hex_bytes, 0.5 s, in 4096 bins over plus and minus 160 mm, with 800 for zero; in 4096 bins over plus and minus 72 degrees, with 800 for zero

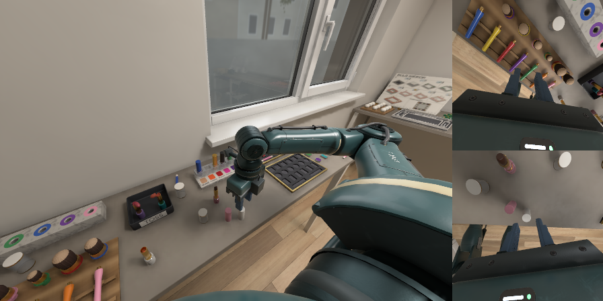R 53 386 284, 0 100 1, 67 0 74, 35. L -447 313 46, 0 100 1, 44 -1 90, 30. Base. Camera 475, 0 57 82, 100 0 0

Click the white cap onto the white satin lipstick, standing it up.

8187E49FC800800800AF7800800800800800800BAF800800800
